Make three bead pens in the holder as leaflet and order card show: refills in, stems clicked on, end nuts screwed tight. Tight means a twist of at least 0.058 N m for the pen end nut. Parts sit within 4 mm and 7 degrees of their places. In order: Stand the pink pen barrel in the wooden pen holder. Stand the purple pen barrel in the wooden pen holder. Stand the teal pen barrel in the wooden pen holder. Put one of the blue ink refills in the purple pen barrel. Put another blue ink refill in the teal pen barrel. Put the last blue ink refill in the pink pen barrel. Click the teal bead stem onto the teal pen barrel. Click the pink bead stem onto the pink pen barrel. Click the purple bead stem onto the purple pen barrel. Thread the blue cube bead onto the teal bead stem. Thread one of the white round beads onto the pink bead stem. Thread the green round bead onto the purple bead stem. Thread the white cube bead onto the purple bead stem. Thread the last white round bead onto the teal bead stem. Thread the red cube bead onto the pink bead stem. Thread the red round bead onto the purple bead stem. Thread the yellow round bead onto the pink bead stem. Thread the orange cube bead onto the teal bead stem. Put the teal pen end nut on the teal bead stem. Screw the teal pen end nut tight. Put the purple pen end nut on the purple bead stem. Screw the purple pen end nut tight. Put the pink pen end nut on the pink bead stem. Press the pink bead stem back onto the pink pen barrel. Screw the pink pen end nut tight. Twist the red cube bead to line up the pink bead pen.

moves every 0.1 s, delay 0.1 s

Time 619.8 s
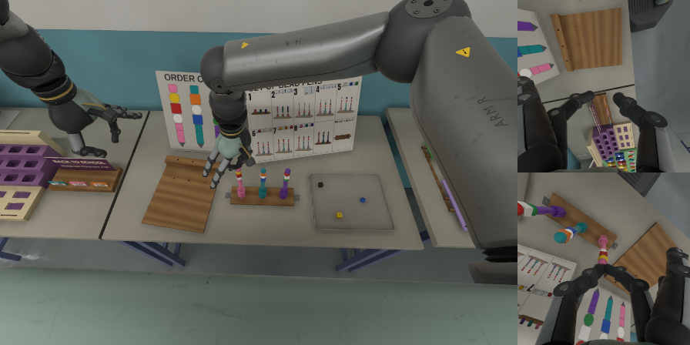C559 R483637339500600500420500441000t500492645i523591638m500506646r477590639e550538320 L410607332500600500467500406027t500523644i523400631m500478646r477398629e367524275 E502559

R503503497r500499501
R502504498
R502505499
R502507499r500500499
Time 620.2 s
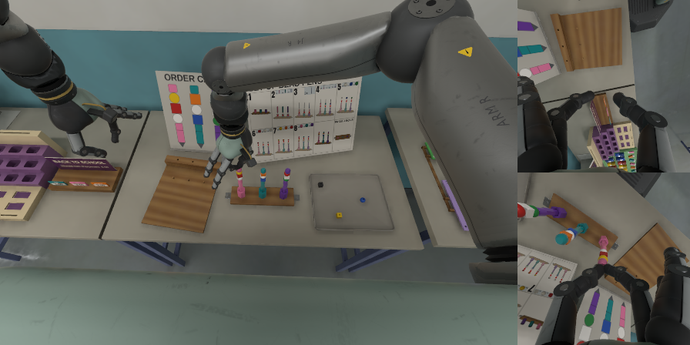C559 R483637338500600500420500441000t500493645i523589639m500506646r477589639e551538320 L410607332500600500467500406027t500523644i523400631m500478646r477398629e367524275 E502559

R502508498r500501499
R502508498i500499500r500500499
hold
Rr500499500
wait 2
